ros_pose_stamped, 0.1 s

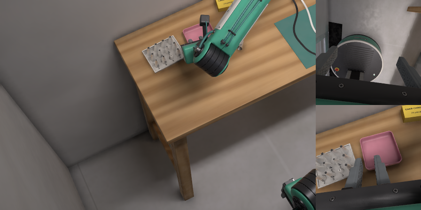R 472 -621 859, -14 -71 -69, -98 18 1, 22. L 499 -37 929, 0 0 -100, 0 -100 0, 110. Camera 817 134 2186, -11 -42 -90, -90 43 -10
right_pose: {position: {x: 0.4722, y: -0.6213, z: 0.8588}, orientation: {x: 0.589, y: -0.706, z: 0.249, w: 0.305}}
right_gripper: {position: 0.0215}
left_pose: {position: {x: 0.4993, y: -0.0367, z: 0.9289}, orientation: {x: -1.000, y: -0.001, z: 0.001, w: 0.001}}
left_gripper: {position: 0.1100}

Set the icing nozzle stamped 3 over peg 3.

right_pose: {position: {x: 0.4479, y: -0.6161, z: 0.8604}, orientation: {x: 0.565, y: -0.754, z: 0.197, w: 0.271}}
right_gripper: {position: 0.0246}
left_pose: {position: {x: 0.4995, y: -0.0368, z: 0.9288}, orientation: {x: -1.000, y: -0.001, z: 0.001, w: 0.001}}
